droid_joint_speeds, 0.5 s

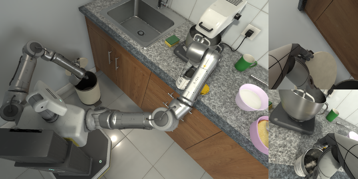R joints 45 130 -30 63 -80 100 -150, 316 -718 1023, -5 20 -98, 40 -89 -20, 74, tips 12 8 134, 25 96 135, 6 101 135, -12 94 131. L joints 105 22 -117 105 -143 86 -42, 641 47 567, 48 12 -87, -84 -21 -50, 104, tips 9 10 133, 25 -112 135, 6 -113 135, -11 -113 131. Torso joints 363. Camera -235 -359 1744, 50 -7 -86, 1 -100 8

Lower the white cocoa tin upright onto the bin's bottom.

[0.00, 0.00, 0.00, 0.00, 0.00, 0.00, 0.00, 0.46, 0.003, 0.032, -0.006, 0.000, -0.021, -0.002, 0.000, -0.015, 0.000, -0.001, -0.007, 0.000, 0.01, 0.18, -0.08, -0.08, -0.08, -0.23, -0.10, 0.00, 0.000, 0.000, 0.000, 0.000, 0.000, 0.000, 0.000, 0.000, 0.000, 0.001, 0.000, 0.003, 0.000]
